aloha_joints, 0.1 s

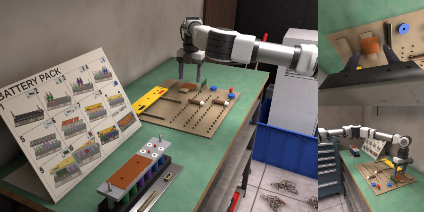R joints -10 96 96 76 83 85 30, 780 -286 60, 0 -1 -100, -100 10 0, 68. Torso joints 614. Base. Camera 446 924 557, 33 -83 -45, -93 -37 0
[-0.175, 1.671, 1.674, 1.329, 1.446, 1.490, 0.525, 0.62, 0.614, 0.000, 0.000, 0.000]

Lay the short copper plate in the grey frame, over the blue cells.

[-0.176, 1.660, 1.682, 1.331, 1.456, 1.476, 0.522, 0.62, 0.614, 0.000, 0.000, 0.000]
